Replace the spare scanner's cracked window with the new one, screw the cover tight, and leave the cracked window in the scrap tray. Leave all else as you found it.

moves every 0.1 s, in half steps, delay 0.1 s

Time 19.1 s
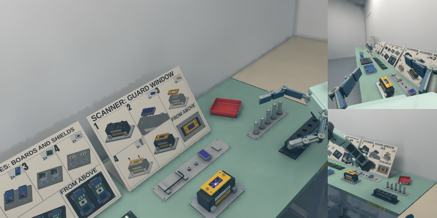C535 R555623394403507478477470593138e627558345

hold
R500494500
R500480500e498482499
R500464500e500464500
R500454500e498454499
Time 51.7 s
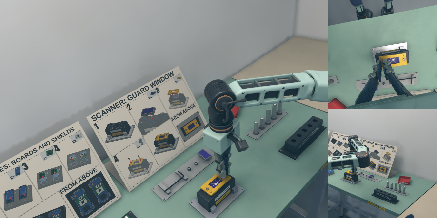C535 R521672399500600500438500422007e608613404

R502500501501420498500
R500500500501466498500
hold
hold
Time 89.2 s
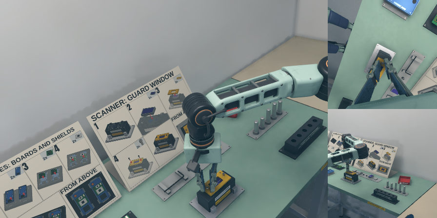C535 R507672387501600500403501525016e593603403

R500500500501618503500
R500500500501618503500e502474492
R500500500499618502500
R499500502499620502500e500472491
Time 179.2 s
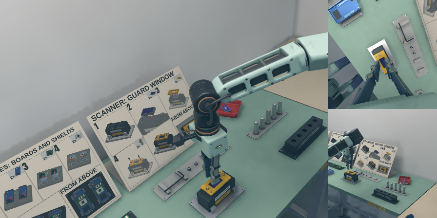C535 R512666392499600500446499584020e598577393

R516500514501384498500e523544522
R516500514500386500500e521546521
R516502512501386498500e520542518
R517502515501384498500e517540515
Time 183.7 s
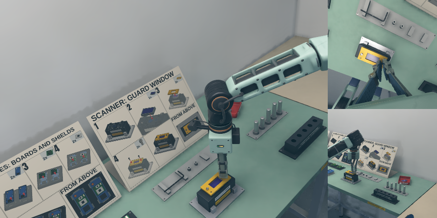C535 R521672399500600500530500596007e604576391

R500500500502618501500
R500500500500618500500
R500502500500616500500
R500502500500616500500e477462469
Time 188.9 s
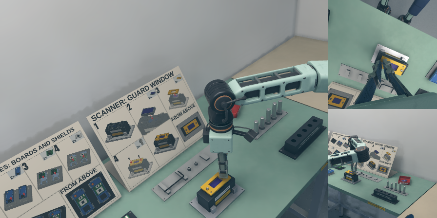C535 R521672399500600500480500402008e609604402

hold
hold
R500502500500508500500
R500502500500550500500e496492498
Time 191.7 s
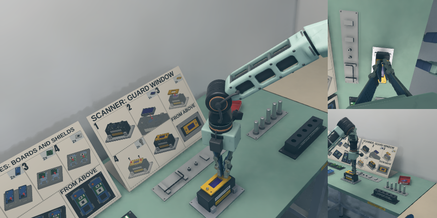C535 R521672400500600500581500442007e595559378

R500504500500610500500
R500504500500568500500
hold
hold
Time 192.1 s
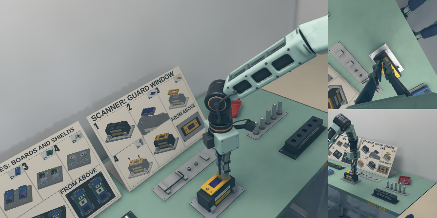C535 R521672400500600500531500405007e590554372

R500504500500500500500
hold
hold
R500500500500500500500
hold
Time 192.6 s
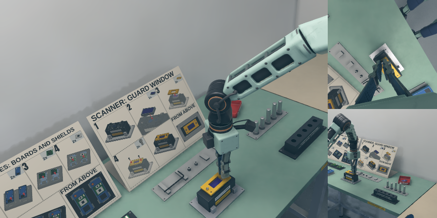C535 R521672400499600500530500405007e590554372

hold
hold
R500500500500498500514
R500500500500500500509
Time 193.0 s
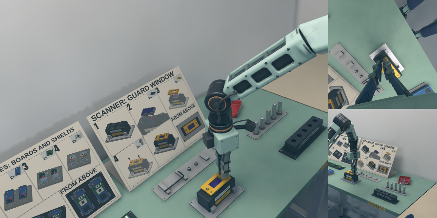C535 R521672400499600500530500405007e590554372

R500502500500500500500
hold
R500500500500496500500
R500500500501458498500
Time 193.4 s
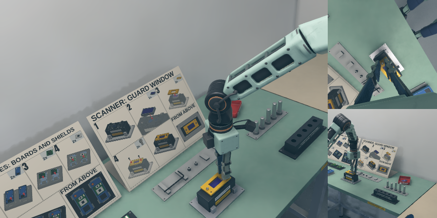C535 R521672400499600500530500405016e590554372

R500502500501412498500
R500502500498388499500
R500502500498382499500e532536539
R499502502500382500500
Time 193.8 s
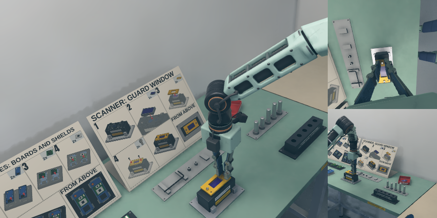C535 R521672400500600500582500442016e593557376

R500502500500380500500
R500502500500380500500
R500502500500382500500e526542534
R500502500500382500500
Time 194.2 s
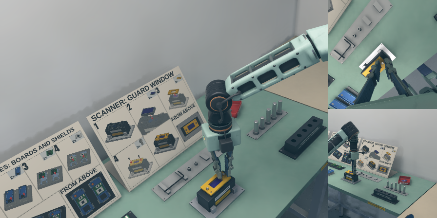C535 R521672400500600500596500528016e599565384

R500502500500382500500
R500502500501382498500e520544529
R500502500501384498500
R500502500500382500500
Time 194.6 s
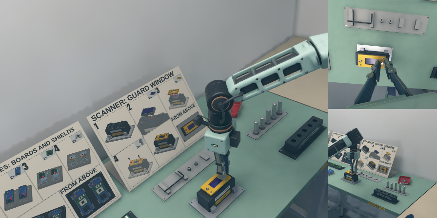C535 R521672399500600500540500592016e604574390

R502500501500382500500e516542523
R502500501501382498500
R500502500501382498500
R498502499501382498500e507540519
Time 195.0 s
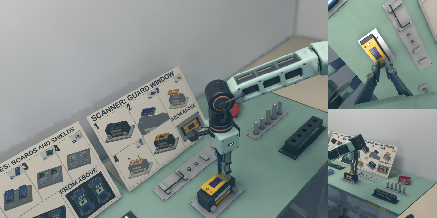C535 R521673400500600500454500589016e607583395

R500500500500384500500
R500500500500382500500
R500500500501382498500e507538514
R501500498501382498500
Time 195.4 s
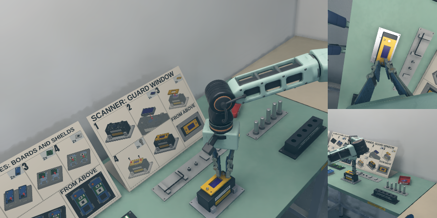C535 R521673399499600500402499520016e609591398

R500502500501384498500
R500500500501382498500e499534511
R500500500501382498500
R500500500501382498500
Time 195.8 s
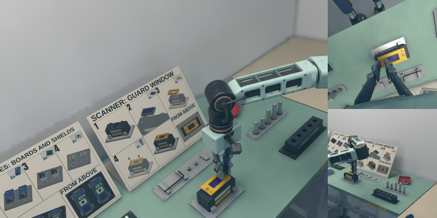C535 R521673399500600500422500437016e609599401

R501500498501384498500e497528507
R500500500501422498500
R500502500500470500500
R500500500500494500500
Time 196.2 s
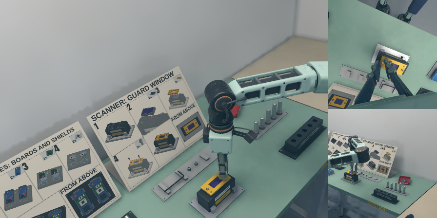C535 R521673399500600500479500402016e609604402

hold
R500500500500500500484
hold
hold
hold
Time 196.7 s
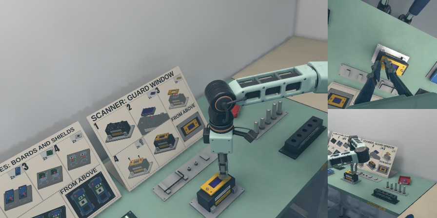C535 R521673399499600500480500402011e609604402

hold
hold
R500500500500504500500
R499500502500540500500
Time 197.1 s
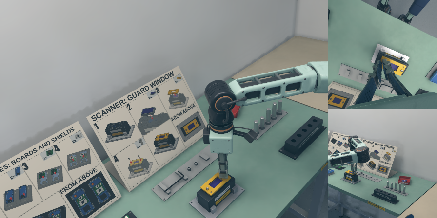C535 R521673399499600500480500402007e609604402

R499500502500586500500e500480496
R499500502500610500500
R499500502499616502500e497472492
R499500502499618502500
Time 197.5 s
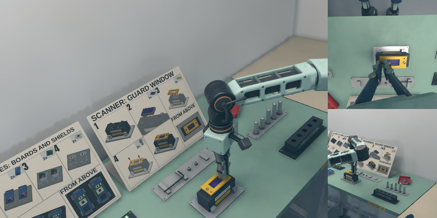C535 R521673399500600500433500426007e609600401

R499500502499620502500e500470491
R499500502500618500500
R499500502500620500500e496470489
R499500502502618501500
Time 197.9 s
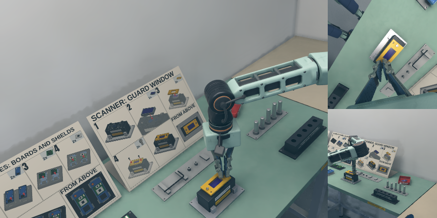C535 R521673399500600499400500506007e608594399

R501500503502618501500
R501500503502618501500e496462485
R499500502500616500500
R500500500500618500500
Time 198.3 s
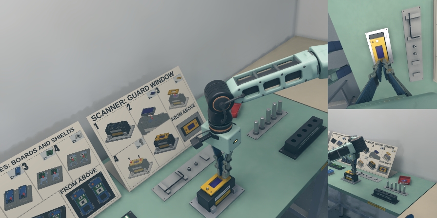C535 R521673399500600500441500581007e607586396

R500500500502616501500e490460478
R500500500502616501500
R500500500500618500500
R500500500500618500500e482458476
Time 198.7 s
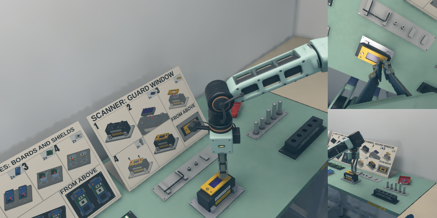C535 R521673399500600500525500597007e605578392

R500500500500618500500
R500500500500616500500
R500502500500618500500e477460469
R500502500500618500500
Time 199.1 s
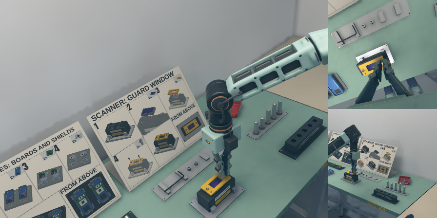C535 R521672399500600500591501542007e601568386

R500502500500618500500
R500502500501618498500e472466469
R500502500501616498500
R500502500500618500500
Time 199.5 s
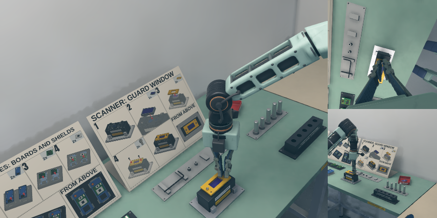C535 R521672400500600500590500456007e596560379

R500502500500616500500
R500502500500578500500
R500502500500532500500
hold
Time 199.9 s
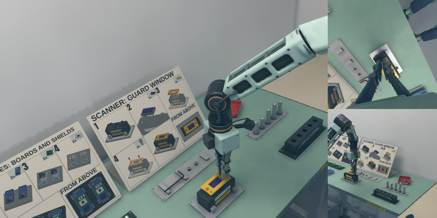C535 R521672400500600500535500406007e590554373

hold
R500502500500500500515
R500502500500500500510
hold
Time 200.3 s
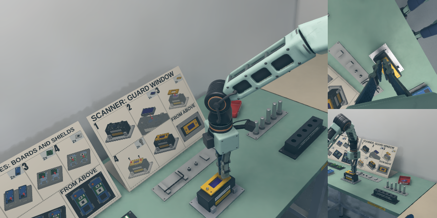C535 R521672400499600500531500405007e590554372

R500502500
R500502500501478498500
R500502500501434498500e518520524
R500502500500396500500
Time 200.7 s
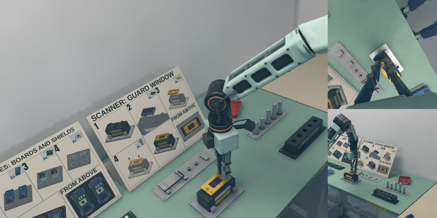C535 R521672400500600500536500407017e590554373

R501502503500384500500
R500502500500382500500
R500502500500382500500e530538536
R500502500500382500500
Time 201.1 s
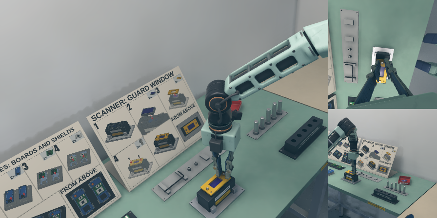C535 R521672399500600500593500463017e596561380

R499502502500382500500
R499502502500380500500e524544533
R501502503500382500500
R502500501501382498500
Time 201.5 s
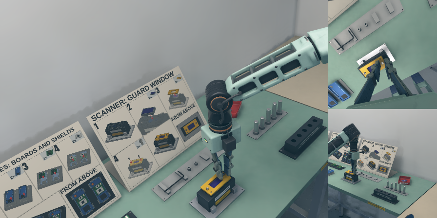C535 R521672400500600500587500549017e602569387

R501502498501382498500e515544529
R500502500500382500500
R502502501500382500500
R500502500501380498500e510542520
